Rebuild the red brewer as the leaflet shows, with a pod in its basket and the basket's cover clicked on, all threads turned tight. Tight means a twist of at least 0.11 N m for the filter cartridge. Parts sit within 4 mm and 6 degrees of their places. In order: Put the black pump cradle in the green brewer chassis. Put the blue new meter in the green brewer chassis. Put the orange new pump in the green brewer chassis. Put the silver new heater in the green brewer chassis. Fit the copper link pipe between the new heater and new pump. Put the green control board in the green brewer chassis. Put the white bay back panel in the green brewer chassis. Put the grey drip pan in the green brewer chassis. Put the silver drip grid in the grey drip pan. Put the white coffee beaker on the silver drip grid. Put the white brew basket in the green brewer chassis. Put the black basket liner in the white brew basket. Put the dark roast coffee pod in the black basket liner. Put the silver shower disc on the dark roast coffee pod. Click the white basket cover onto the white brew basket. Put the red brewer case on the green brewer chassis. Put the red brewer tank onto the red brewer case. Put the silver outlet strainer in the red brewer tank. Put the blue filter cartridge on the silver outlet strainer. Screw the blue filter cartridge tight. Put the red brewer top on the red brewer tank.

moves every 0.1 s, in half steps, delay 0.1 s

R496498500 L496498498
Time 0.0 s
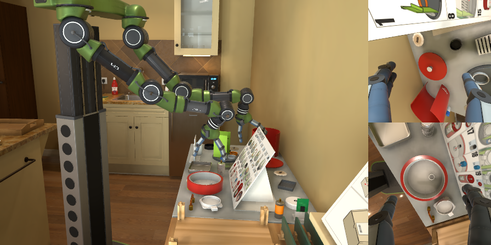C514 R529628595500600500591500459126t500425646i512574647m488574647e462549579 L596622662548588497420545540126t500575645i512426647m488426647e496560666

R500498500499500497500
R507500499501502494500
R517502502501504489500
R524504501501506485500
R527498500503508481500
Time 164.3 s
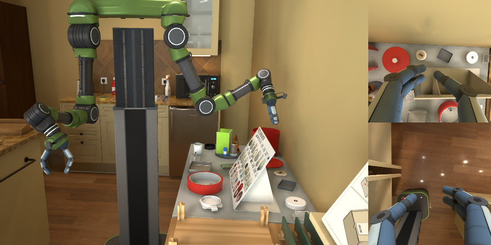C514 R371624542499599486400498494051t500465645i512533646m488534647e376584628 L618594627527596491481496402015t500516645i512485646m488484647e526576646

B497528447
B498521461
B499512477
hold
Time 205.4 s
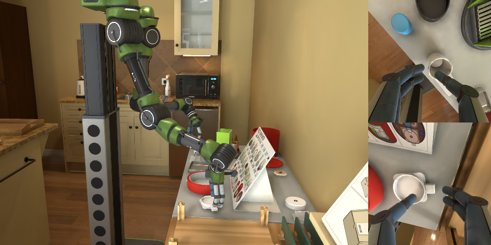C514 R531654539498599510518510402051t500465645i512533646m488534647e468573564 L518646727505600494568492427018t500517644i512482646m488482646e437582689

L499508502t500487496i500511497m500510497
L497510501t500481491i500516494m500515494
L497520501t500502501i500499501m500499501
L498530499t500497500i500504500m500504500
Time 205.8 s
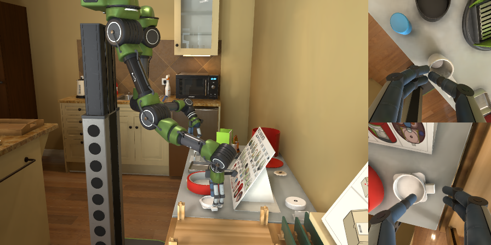C514 R531654539498599510518510402051t500465645i512533646m488534647e468573564 L518648727505600494568492427000t500502639i512494642m488493642e437582689

L498534499t500513506i500491504m500492504
L498530499t500509504m500494503
L499520502t500510504
Lm500497501
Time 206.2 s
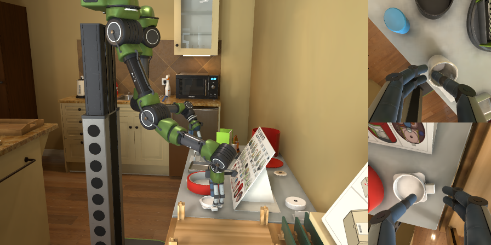C514 R531654539498599510518510402051t500465645i512533646m488534647e468573564 L519653727505600494568492427010t500514644i512487646m488486646e437582690

hold
L497500501t500501500
Lt500499500
Lt500499500
Lt500495500i500504500m500505500
Lt500495500
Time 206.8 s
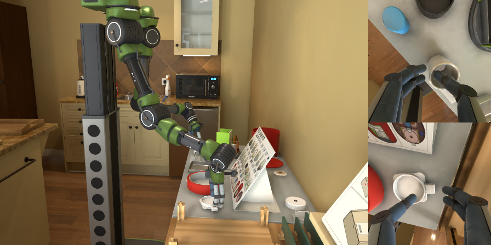C514 R531654539498599510518510402051t500465645i512533646m488534647e468573564 L519654727505600494568492427014t500516646i512485646m488485646e438582690

Lt500495500i500504500
Lt500495500i500505500m500505500
Lt500495500m500505500
Lt500495500i500505500m500505500
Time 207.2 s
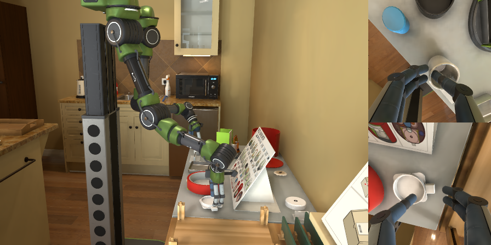C514 R531654539498599510518510402051t500465645i512533646m488534647e468573564 L519654727505600494568492427003t500510646i512490646m488491647e438582690

L497494501t500500499i500505500m500505500
L497484501t500494497i500503498m500504498
L500466500t500488494i500507496m500508496
L504440502500498500500t500482491i500509495m500511494
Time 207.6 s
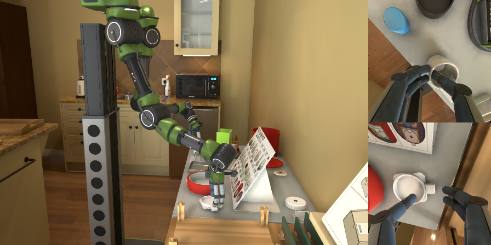C514 R531654539498599510518510402051t500465645i512533646m488534647e468573564 L519652727505600494568492427000t500509645i512493646m488493647e437582690

L521430504500490500500t500484492
L543434508500480500500i500510495
L568454512500470500500i500511495m500512494
L589474514500462500500
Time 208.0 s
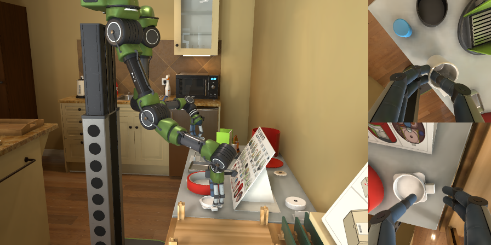C514 R531654539498599510518510402051t500465645i512533646m488534647e468573564 L523642727505600495573493432000t500507645i512493646m488493646e438582690

L604490512499460497500
L610496509499462497500
L608498499499470497500
L606496486501480498500
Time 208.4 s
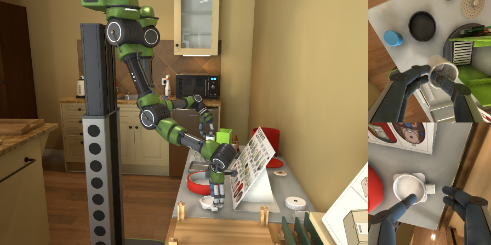C514 R531654539498599510518510402051t500465645i512533646m488534647e468573564 L542641729506600496587493451000t500507645i512493646m488493646e448582698

L592498477501488498500
L575502475
L549506482
L528508489
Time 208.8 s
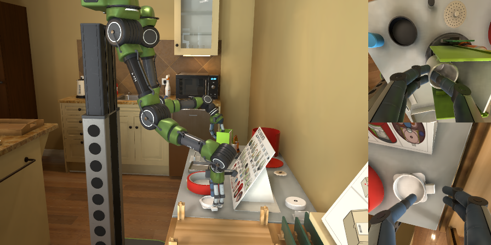C514 R531654539498599510518510402051t500465645i512533646m488534647e468573564 L555641726506600497590493456000t500507645i512493646m488493646e456582701

L509508496
hold
hold
hold
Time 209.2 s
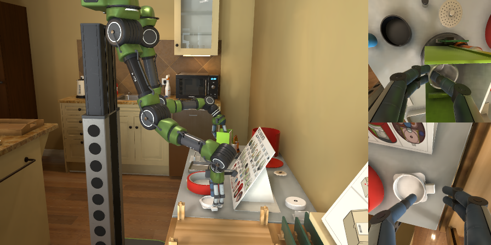C514 R531654539498599510518510402051t500465645i512533646m488534647e468573564 L558642725507600497589492456000t500507645i512493646m488493646e458581702

hold
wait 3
L499500502496500496500
L499502502493500492500
L500506500493500492500
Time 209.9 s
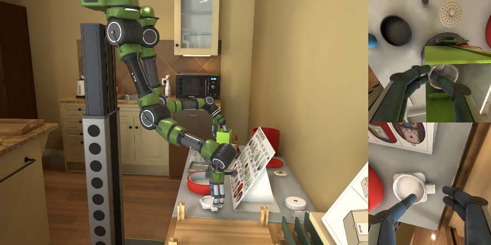C514 R531654539498599510518510402051t500465645i512533646m488534647e468573564 L558643725507600496589492456000t500507645i512493646m488493646e458581702

L500510500494500495500
L500512500496500496500
L499510502
L497506501
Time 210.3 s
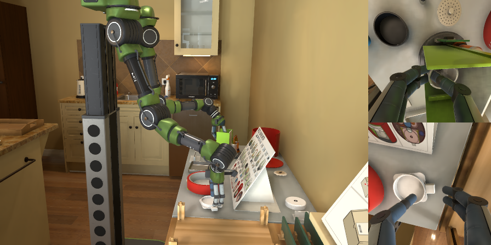C514 R531654539498599510518510402051t500465645i512533646m488534647e468573564 L558644725511599492589487456000t500507645i512493646m488493646e458582702

hold
hold
hold
R497504501t500501500m500499499
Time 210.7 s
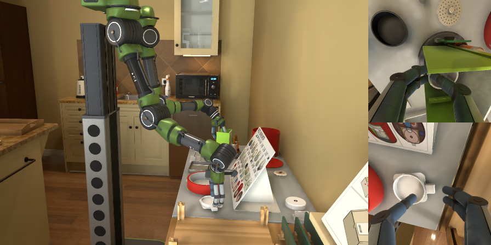C514 R531654539498599510518510402051t500465645i512533646m488534647e468573564 L558645725512599492589486457000t500507645i512493646m488493646e457582702

R496508503500502500500t500505499i500496500m500495499
R496516504t500503500i500497500m500496500
R496524504t500504500i500497500m500497500
R496532503500502500500t500509498i500492499m500493499
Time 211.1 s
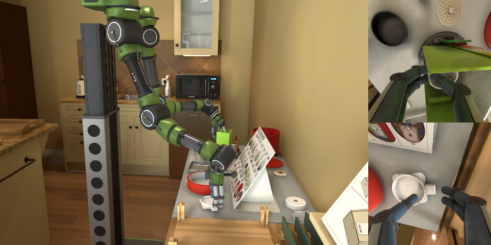C514 R530656540498599510517511402044t500469645i512531646m488530646e468573564 L558645725512599492589486457000t500507645i512493646m488493646e457582702

R496536503t500502500i500498500m500498500
R497532501t500508499i500493499m500493499
R497524501t500496502i500502501m500502501
hold
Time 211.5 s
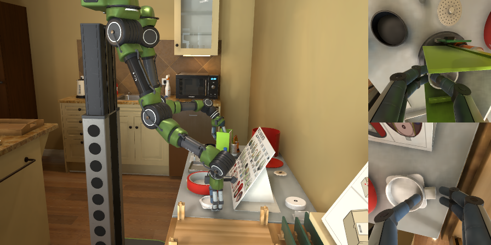C514 R530662540498599511516511402033t500475644i512525646m488525646e470572562 L558645725512599492589486457000t500507645i512493646m488493646e457582702

R497506501t500495501
Ri500502500
hold
hold
hold
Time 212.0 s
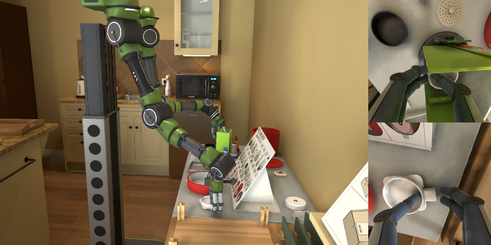C514 R530663540498599510516511402041t500470646i512529647m488528647e470572562 L558645725512599492589486457000t500507645i512493646m488493646e457582702

Rt500505500i500495500m500495500 L498500499t500493497i500505498m500507497
Lt500500501i500501500m500501500
Rt500505500i500495500m500494500 Lt500502500i500498500m500499500
Rt500505500i500495500m500494500 Lt500503500i500497500m500497500
Rt500505500i500495500m500494500 Lt500503499i500497500m500497500
